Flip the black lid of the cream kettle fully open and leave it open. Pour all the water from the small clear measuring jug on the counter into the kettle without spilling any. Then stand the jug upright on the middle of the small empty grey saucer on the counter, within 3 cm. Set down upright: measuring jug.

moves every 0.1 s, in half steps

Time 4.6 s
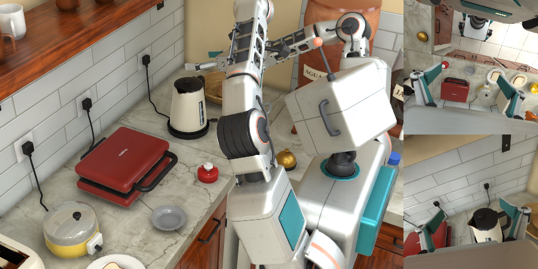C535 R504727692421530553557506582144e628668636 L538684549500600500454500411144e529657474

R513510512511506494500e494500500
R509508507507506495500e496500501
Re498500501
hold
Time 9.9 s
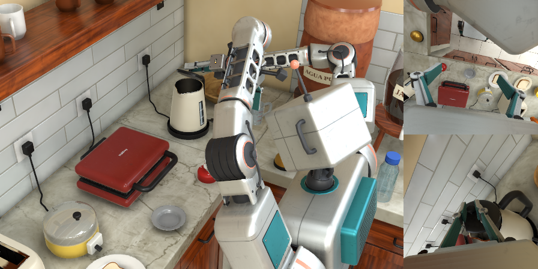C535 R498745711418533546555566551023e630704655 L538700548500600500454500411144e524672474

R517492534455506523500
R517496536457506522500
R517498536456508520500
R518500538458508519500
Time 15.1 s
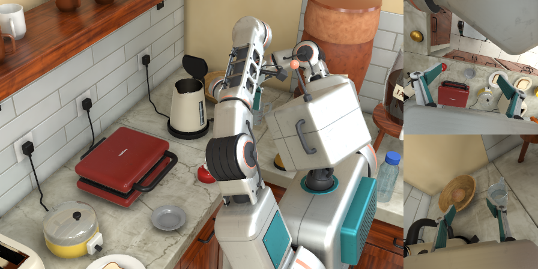C535 R544777713529553580583528452088e598698647 L538700548500600500454500411144e524672474

R535554445495538451500e417590530
R537550455496536455500e429592528
R536548470498532460500e440584524
R531544485499526468500e452580519
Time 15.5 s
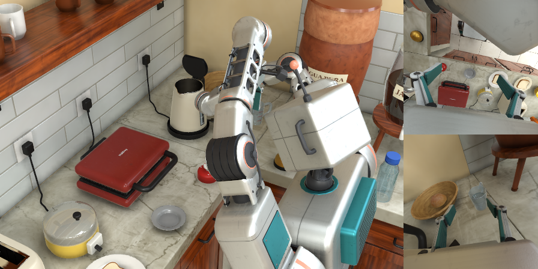C535 R549785706553545571577509437088e587713652 L538700548500600500454500411144e524673475

R522536496500518477500e462560512
R517528500500512483500e476546509
R510516503
R503508503501504496500
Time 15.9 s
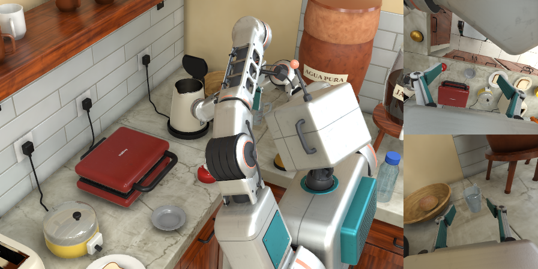C535 R552790706565538566571500430088e582721654 L538700549500600500454500411144e524672474

hold
R500500500
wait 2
R508506504
R519514510
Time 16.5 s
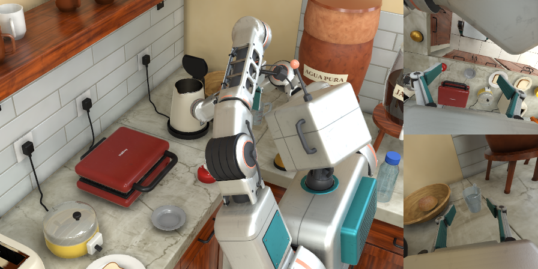C535 R553790706565538566571500430088e582722654 L538700549500600500454500411144e524672474

R533526522
R546536534
R551540541
R552538543e544534533
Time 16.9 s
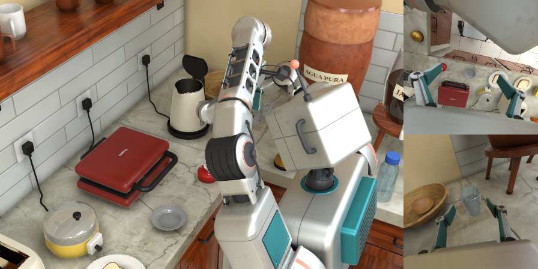C535 R559795711565538566571500429088e587725657 L538700549500600500454500411144e524672474

R546534541e548534532
R542530540e544530527
R536526536
R530522530
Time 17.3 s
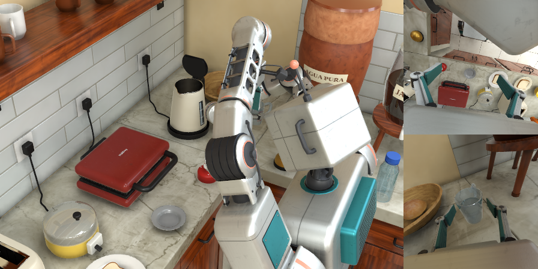C535 R566800718565538566571500429088e593730662 L538700549500600500454500411144e524672474

R523516522
hold
hold
R500502500500500500464
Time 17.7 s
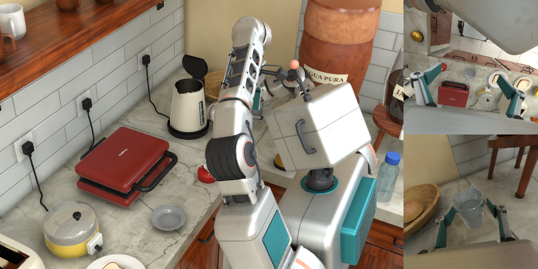C535 R569802720565538566571500429088e596731663 L538700549500600500454500411144e524672474

R500500500
hold
hold
hold
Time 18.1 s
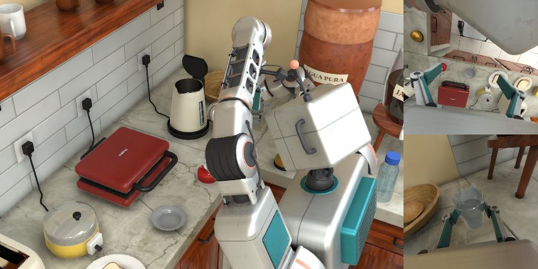C535 R569802720565538566571500429065e596731663 L538700549500600500454500411144e524672474

hold
R500488500
R500472500
R497450497500498500500
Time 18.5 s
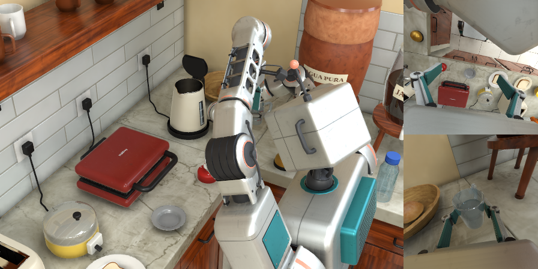C535 R569802720565538566571500429065e596730663 L537700549500600500454500411144e524672474

R494434494500496500500e519464495
R483422483500490500500e521456493
R470418470500484500500e519450487
R453414453502476499500e512442481
